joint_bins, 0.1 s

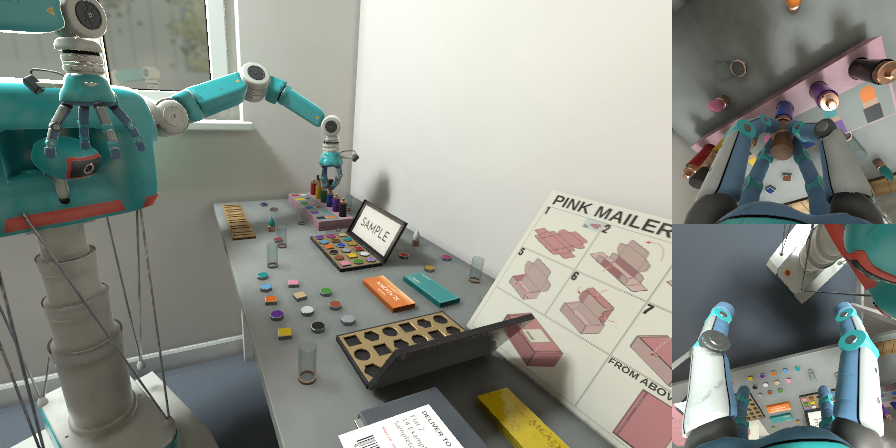R joints 111 26 -63 105 113 -96 16, 287 23 306, 0 0 -100, 0 100 0, 126, tips 0 -73 123, 72 0 123, 0 72 123, -72 0 123. L joints 13 114 -56 73 -51 59 -53, 237 764 115, -1 5 -100, 97 -26 -2, 13, tips 0 13 122, 15 0 122, 0 -13 122, -12 0 121. Torso joints 386. Base. Camera 1032 -212 402, -58 74 -33, 78 63 4

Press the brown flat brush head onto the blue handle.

128 129 128 129 128 128 128 255 128 128 128 128 128 128 128 128 128 128 128 128 128 130 128 129 129 129 128 1 128 128 128 128 128 128 128 128 128 128 128 128 128 128 128 128
